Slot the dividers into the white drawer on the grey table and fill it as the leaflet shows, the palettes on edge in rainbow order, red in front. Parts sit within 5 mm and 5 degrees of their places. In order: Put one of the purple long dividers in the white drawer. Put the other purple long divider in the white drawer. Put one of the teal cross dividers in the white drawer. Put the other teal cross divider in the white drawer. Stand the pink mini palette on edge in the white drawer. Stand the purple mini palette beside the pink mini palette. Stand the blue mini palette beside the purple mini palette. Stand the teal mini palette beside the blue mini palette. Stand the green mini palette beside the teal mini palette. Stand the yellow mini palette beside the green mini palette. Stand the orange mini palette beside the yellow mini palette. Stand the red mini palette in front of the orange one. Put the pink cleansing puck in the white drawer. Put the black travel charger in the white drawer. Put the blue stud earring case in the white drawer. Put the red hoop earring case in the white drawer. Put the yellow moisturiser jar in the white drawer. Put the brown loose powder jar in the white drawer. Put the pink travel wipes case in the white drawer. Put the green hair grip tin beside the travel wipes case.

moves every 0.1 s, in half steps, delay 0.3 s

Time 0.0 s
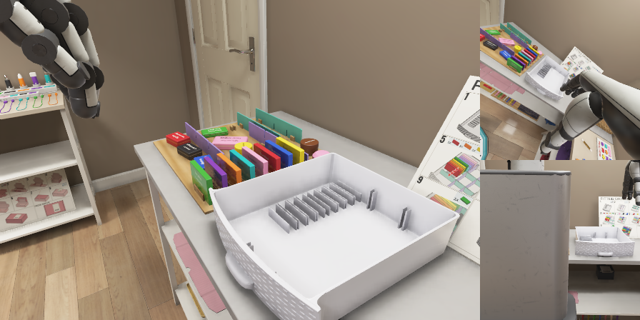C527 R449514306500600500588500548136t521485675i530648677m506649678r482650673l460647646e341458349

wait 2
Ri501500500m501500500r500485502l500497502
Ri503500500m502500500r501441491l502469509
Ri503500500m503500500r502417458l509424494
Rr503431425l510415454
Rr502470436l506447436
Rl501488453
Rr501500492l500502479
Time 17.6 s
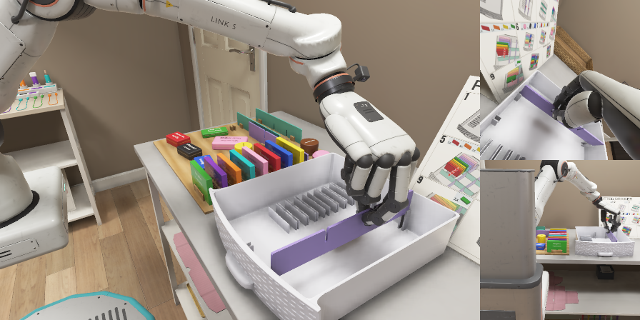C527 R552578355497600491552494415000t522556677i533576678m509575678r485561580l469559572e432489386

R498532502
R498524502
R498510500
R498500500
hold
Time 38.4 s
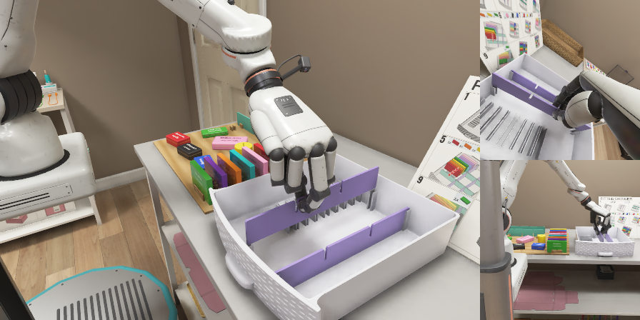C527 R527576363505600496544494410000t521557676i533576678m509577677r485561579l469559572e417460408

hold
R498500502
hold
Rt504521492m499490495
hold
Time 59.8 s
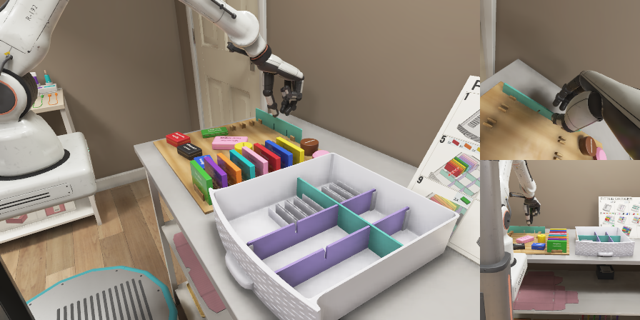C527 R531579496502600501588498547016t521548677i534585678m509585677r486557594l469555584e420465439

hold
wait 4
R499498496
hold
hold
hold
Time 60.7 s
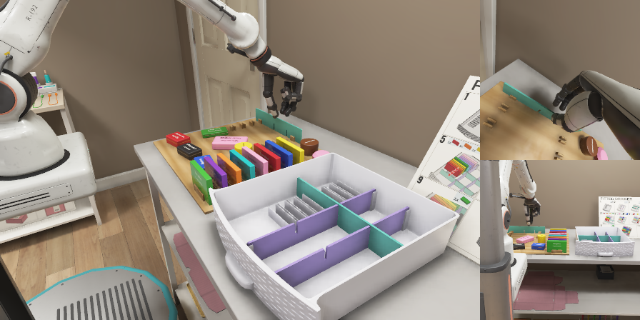C527 R531579496502600501588498547016t521548677i534585678m509585677r486557594l469555584e420465439

R500506498
R500516498502500500500
R498526498
R498528498
R498524500
R498518500
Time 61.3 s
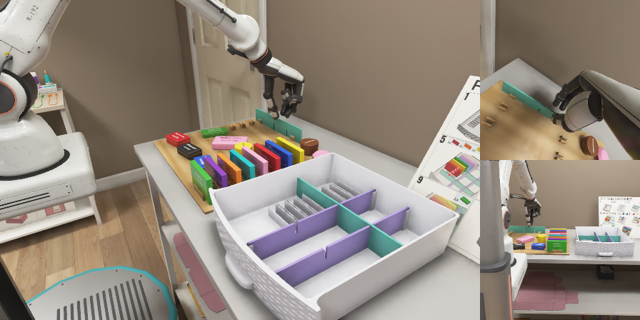C527 R532581495502600502588498547016t521548677i534585678m509585677r486557594l469555584e421466439

R498508500
hold
hold
Rt500504500i500496500m500498501
Rt500506500i500494500m500496501
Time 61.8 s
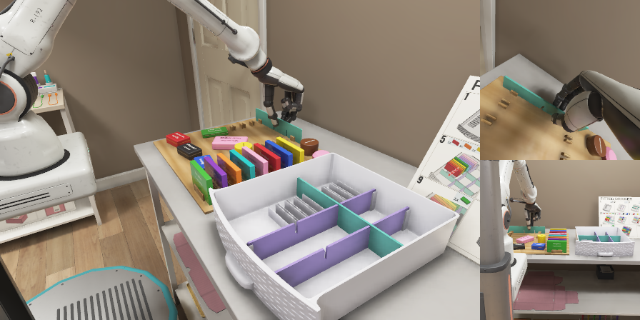C527 R531587495502600502588497547016t521548677i534585678m509585677r486557594l469555584e423468439

Ri500494500m500495500
Rt500505500i500494500m500494500
Rt500505500i500494500m500494500
Rt500505500m500494500
Rt500505498i499496498m500498498r500500499
Rt501513495i498493497m499495497r500501496l501501497
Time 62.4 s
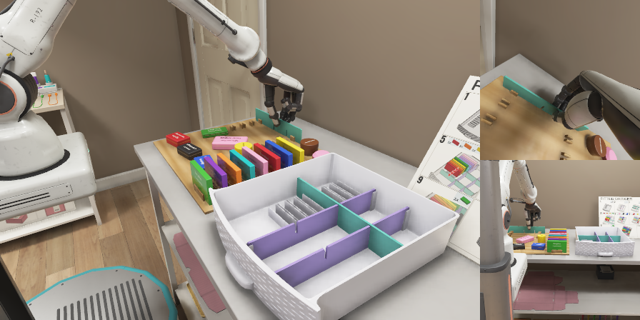C527 R531587495502600502588497547004t521554677i534578679m509580678r486557594l469555584e423468439

Rt502522491i497489495m499492495r500500496l501501496
Rt503523491i497488495m499491495r500500496
R498496498i497487495m499490495r499500496l501501496
R498486498r499500496
R498470498r500501496l501501497
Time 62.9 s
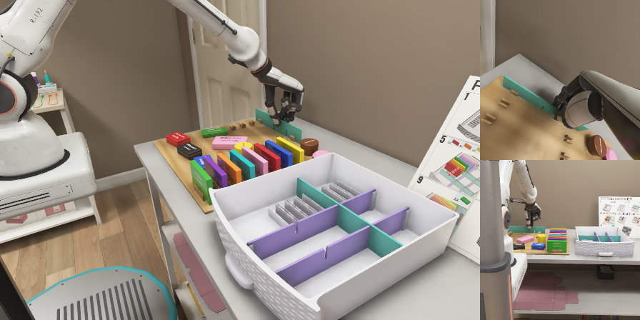C527 R531587495502600502588497547000t521556676i534576679m509577678r486558591l470556582e423468439

R498444498r500501496l500501497
R498426489
R496434450r500501496l500501497
R497454407
R496470379500500502500r500501497l500501497
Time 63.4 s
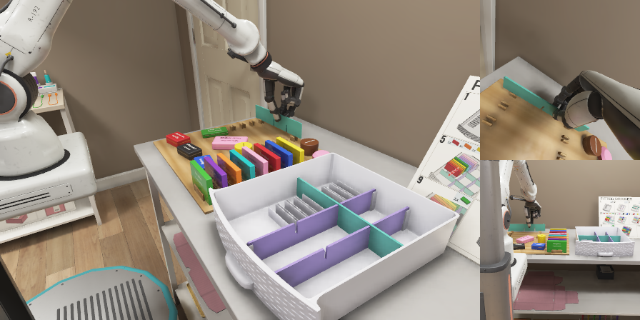C527 R531581495502600502588497547000t521557676i534576678m508577678r486558585l470558576e421465438

R496478372
R494484370r499502498
R496484371
R496484372
R496486372
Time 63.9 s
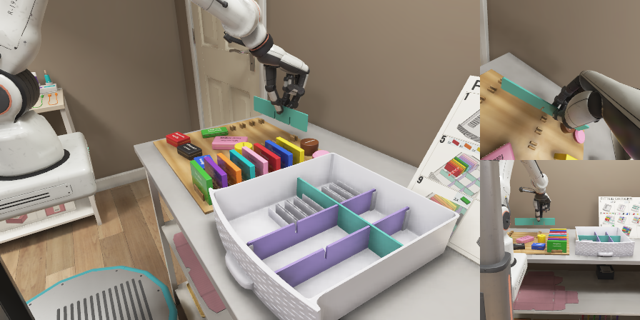C527 R530569471502600502588497547000t521556676i534575678m508577678r486559580l469559572e413458427

R496484372498500502500
R496484372
R494482370
R496484372498498502500
R496484372
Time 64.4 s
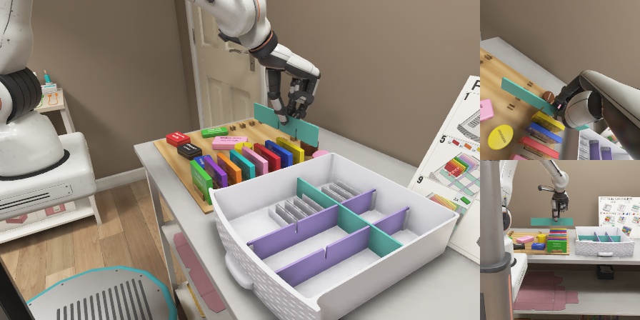C527 R529565436502600502588497547000t521556676i534575678m508577678r486560579l469559572e409455416

R494484370
R495484374
R495484374
R496484371
R495484374
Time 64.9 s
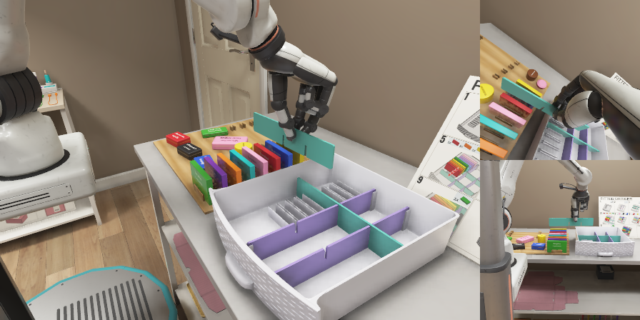C527 R528560401502600501588498548000t521556676i534575678m508577678r486560579l469559572e409456405

R495484374498500502500
R496490381
R497520414
R498548453
R498548481
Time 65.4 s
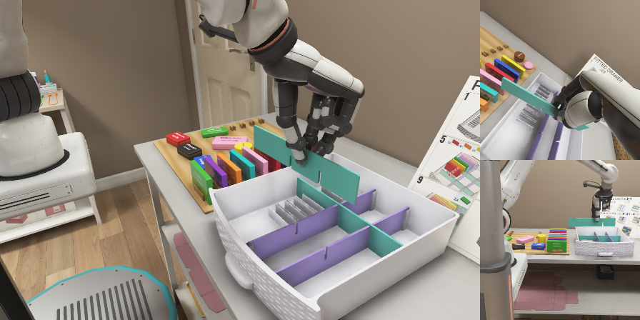C527 R527556365501600501587498549000t521556676i534575678m508577678r486560579l469559572e413461392

R499532496
R498514502
hold
hold
hold
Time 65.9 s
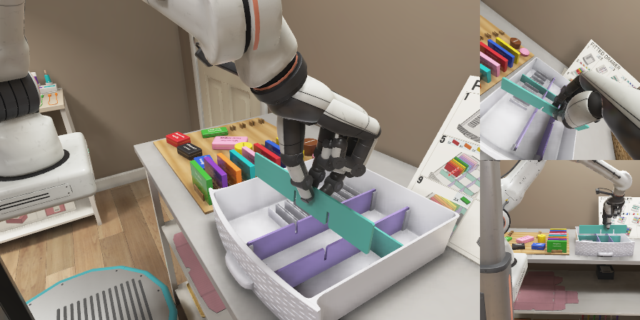C527 R527565352501600501587499548000t521556676i534575678m508577678r486560579l469559572e418468385

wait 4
Ri496487495m500491496r500501500
R499496504
hold
R497498504
hold
hold
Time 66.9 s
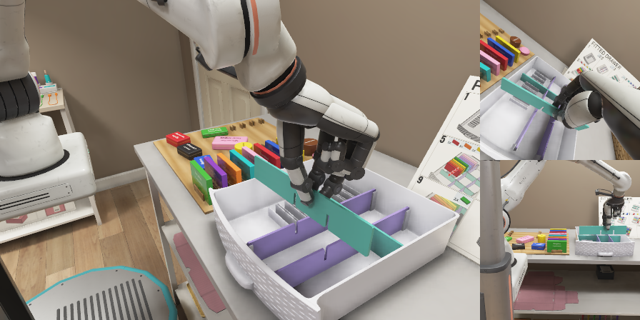C527 R527566352501600500588499548000t521557676i534575678m509577678r486561579l469559572e418467385

R498502500505502497500
R496508497509504494500
R495524497509504494500
R494536499
R498540502502502498500
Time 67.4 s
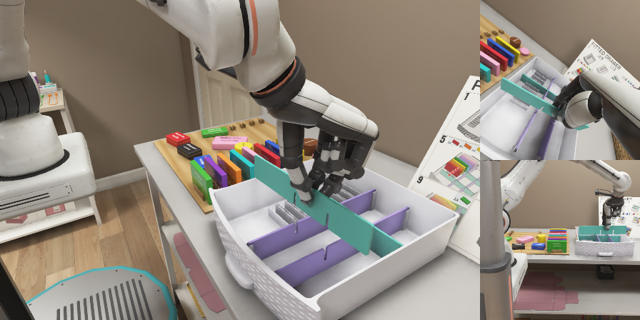C527 R527566352502600501588498548000t521557676i534575678m509577678r486561579l469559572e418467385

R500534502
R498526502
R498516500
R498506502
R498498502
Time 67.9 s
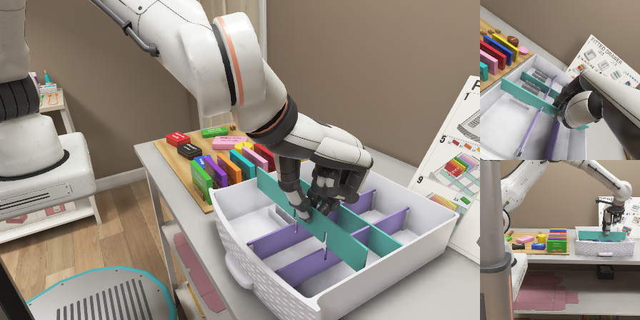C527 R527575352505600506589493545000t521557676i534575678m509577678r486561579l469559572e419470382

hold
hold
hold
hold
hold
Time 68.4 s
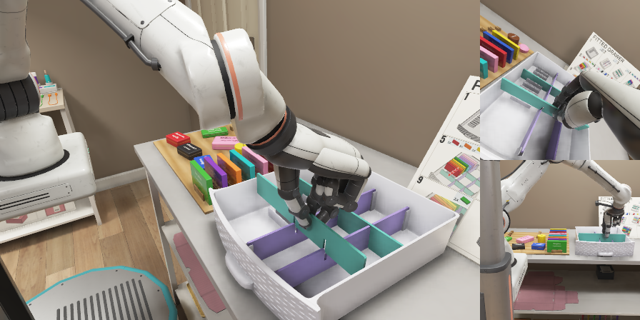C527 R527578352505600506589493545000t521557676i534575678m509577678r486561579l469559572e420471381

R500506502
R500516502498500500500
R498522500
R498520500
R498516502
R498512502
hold
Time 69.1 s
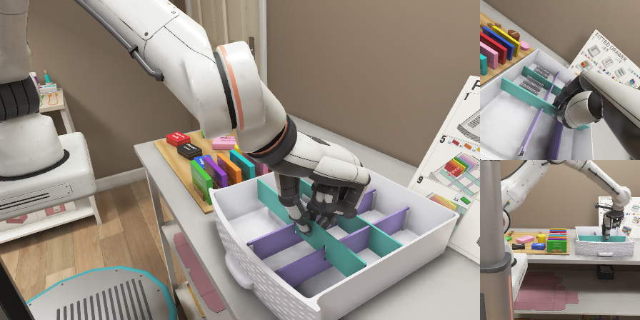C527 R527581352505600505589493546000t521557676i534575678m509577678r486561579l469559572e421472381

R498500502
hold
hold
hold
hold
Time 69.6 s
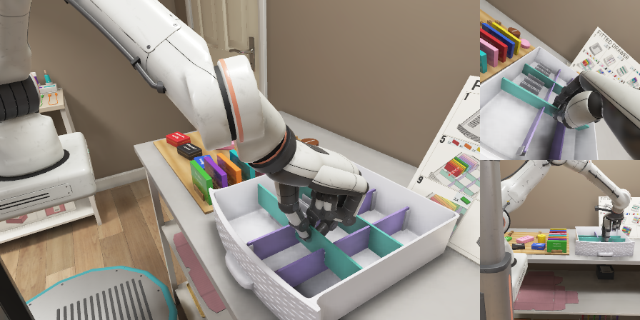C527 R527584352505600506589493545000t521557676i534575678m509577678r486561579l469559572e422473380

hold
R498506500498502500500
R498516502
R497522504
R498518502500502498500
R498510500
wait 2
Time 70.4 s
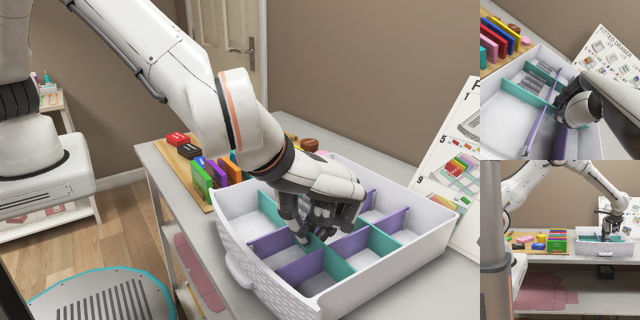C527 R527588352505600505589493545000t521557676i533575678m509577678r486561579l469559572e422473380

R498500502t501511497i499493498m500495498
Rt499500500i500499500m500499500
Rt500499500i500501500m500501500
Rt500499500i499502500m500502500
Rt500499499i499502499m500502499
R498498502t500498500i500503500m500503500
R500490502t501493500i500508500m500506500r500498505l501498505
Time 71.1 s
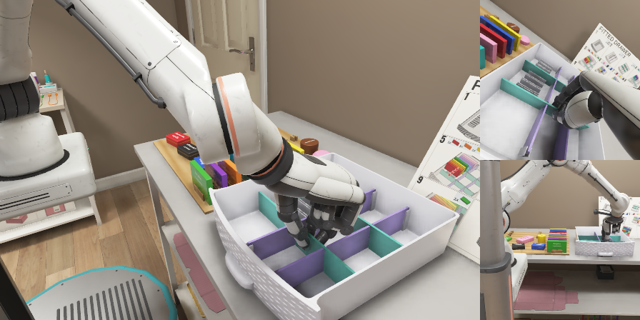C527 R527589352506600505590493544002t521554677i534577679m509578678r486561579l469559572e422474380

R500482502t501494500i500506500l500498505
R498474502t500497500r500496506l501497508
R498466500r500498507l500499505
R498448500r500499506l500500504
R498436502r500501505l501500502
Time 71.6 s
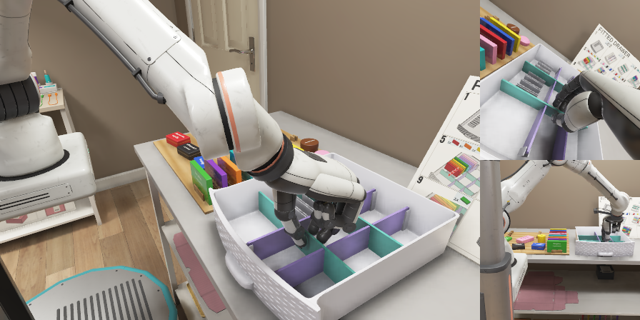C527 R527587352506600505589493544014t521549676i533584678m509584678r486559584l469558576e422473380

R498444502r500500503l501500502
R498464500r500500503l501500502
R498482500l500500502
Rl500499502
hold
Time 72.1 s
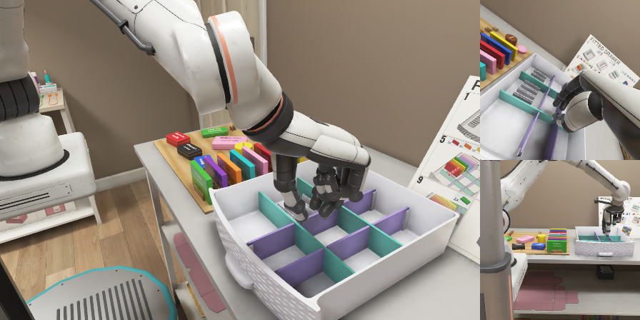C527 R527573352506600505590493544015t521548677i533584678m509585678r486557592l470556583e418468383

hold
Rl501500500
hold
Rt500493502i500510503m499495496
Rt500474504i498531504m498481479
Rt501458503i497548502m498475453
Rt501447497i493548496m500486443
Rt501461495i493532494m501499455
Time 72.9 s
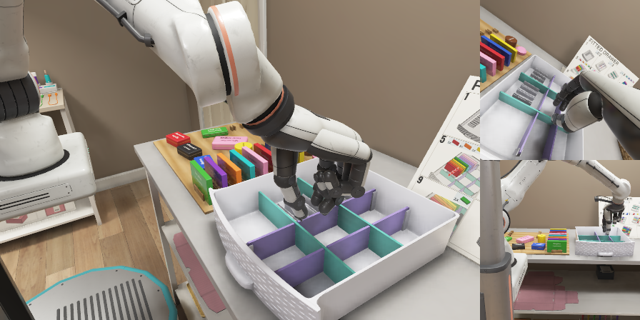C527 R527572352506600505590493544021t521544678i533591680m509581675r486557594l470556585e418468383

Ri492514495m502502477
Rt500493498m501500491
Ri497502499
Rm500500499
hold
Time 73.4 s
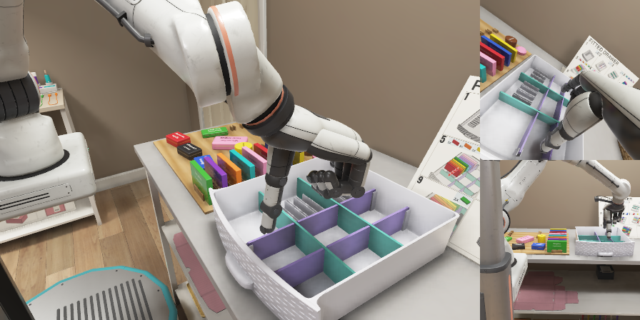C527 R527572352506600505590493544098t522486676i523647677m509562607r486557594l470556585e418468383

Ri500497501
R499490504t500506501i500487502
R497478505t500511502i500482502
R492478519t500512501i500486501
R486488540498500502500t500512500i500489500
R482496556t500510500i500489500
R482498560t500511500i500490500
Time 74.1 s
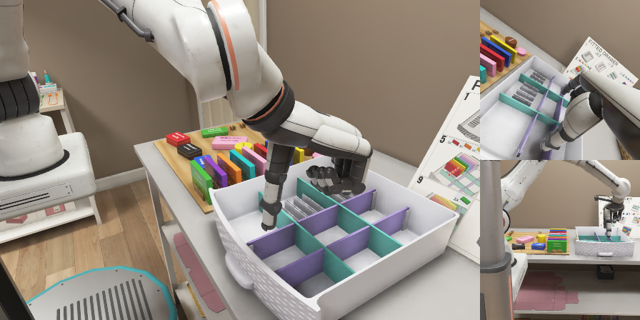C527 R527570352506600505590493544087t522491677i522635678m509562605r486557594l470556585e417467384

R482500558t500511500i500489500
R482502558500498502500t500510500i500489500
R482502560t500510500i500489500
R482502560t500510500i500488500
R482502558t500510500i500487500
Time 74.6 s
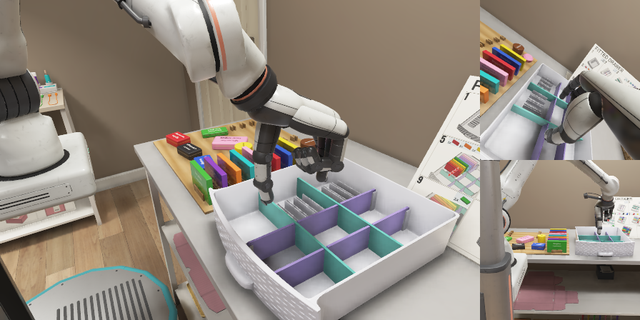C527 R523569366505600503590494544060t522509677i522618678m509562605r486557594l470556585e412461391

R482502558500498502500t500510500i500487500
R482502558t500510500i500487500
R482502560t499511500i500488500
R480500559t500511500i500493500
R480500557t500512500i500496500
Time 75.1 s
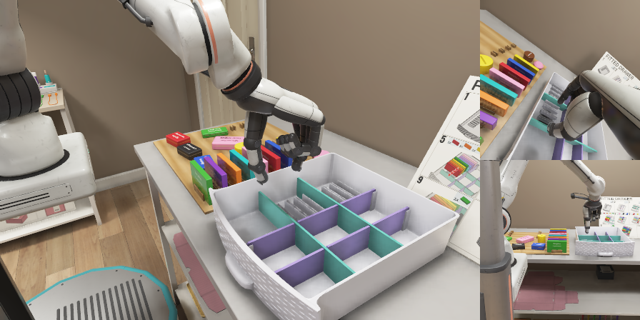C527 R518570382504600503589495545034t522525677i522598679m509562605r486557594l470556585e407456399

R482502558500498502500t500512500
R482502558t500503499i501495499r500500499
R482502558t501508497i502489496m500500497r500500497l500500497
R482502558t500501500i500500499m499500500r499500500l500499500
R482502558500498500500t500503501m500500501r500500501l500500501
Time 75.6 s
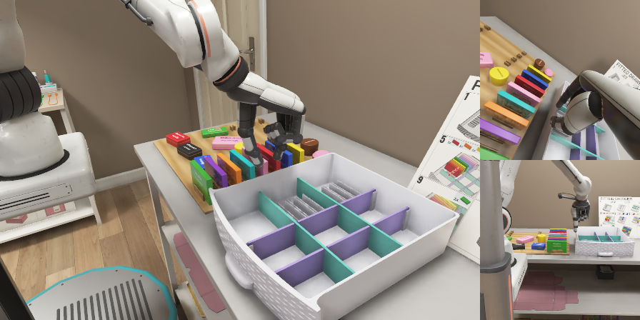C527 R513571398503600502589496546011t522542677i522586679m509562605r486557594l470556585e402453405

R482502558
R482504556500498502500i499503501
R483506554
R488514540
R492522521
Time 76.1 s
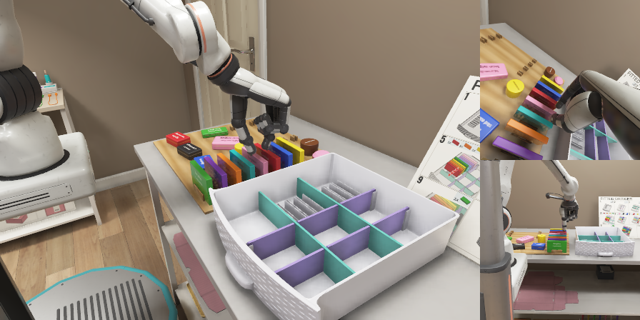C527 R509572414503600502588497546005t522547677i523584677m509562606r486557594l470555585e397450411

R497516505
R498508502
hold
hold
hold
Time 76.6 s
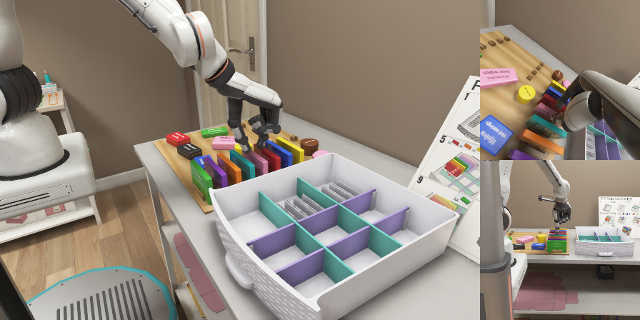C527 R506576423502600502588498547005t522548677i522585678m509562606r486557594l470555585e397450413

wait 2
R498508498
R500516498498500502500
R500522498
R500520500
hold
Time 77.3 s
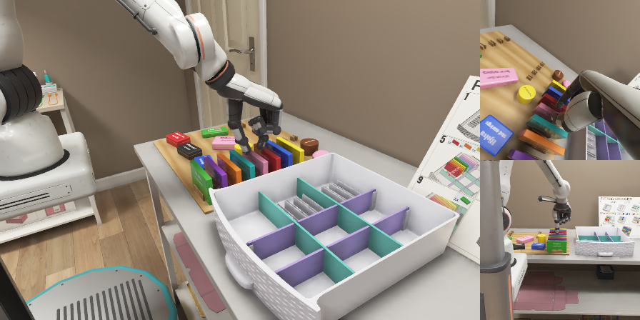C527 R506577423502600502588497547005t522548677i522585678m509562606r486557594l470555585e397450413

R498502500
R498498500
hold
hold
Rt499503500i500498500
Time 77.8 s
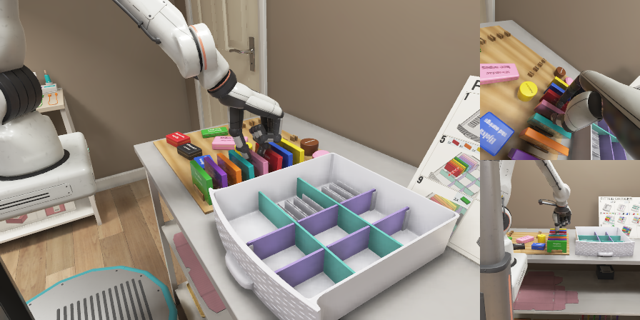C527 R507582423501600501588499547005t522548677i522585678m509562606r486557594l470555585e400451412

Rt499506500i500496500
hold
Rt500501500i500499500
Rt501505498i501495498m500500499r500500499l500500499
Rt501510497i501491497m500499495r500500496l501500496
